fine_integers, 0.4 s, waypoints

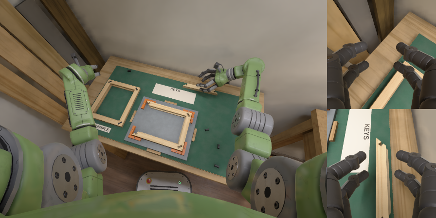R 628 -180 80, 18 72 -66, 97 -24 0, 46, tips 18 -31 147, 18 31 147, -18 30 147, -18 -31 147. L 610 424 145, 67 29 -68, 40 -92 0, 44, tips 18 30 146, 18 -30 147, -18 -30 147, -18 30 147. Base. Head 3 62. Camera 98 3 744, 47 2 -88, 5 -100 0
62785,-17972,8045,-19564,-15270,-8788,4633,1843,-3127,14702,1842,3106,14665,-1842,3044,14694,-1842,-3090,14690,60964,42398,14501,-26821,-5515,-11701,4444,1842,3032,14625,1842,-3012,14691,-1842,-2988,14691,-1842,2971,14662,0,0,0,527,10812

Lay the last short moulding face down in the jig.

62773,-17779,6892,-19662,-15288,-8634,4106,1843,-2677,14552,1842,2556,14515,-1842,2444,14544,-1842,-2490,14540,60979,42393,14487,-26832,-5516,-11681,4432,1842,3060,14625,1842,-3034,14690,-1842,-2998,14686,-1842,2980,14656,7,1,1,525,10810
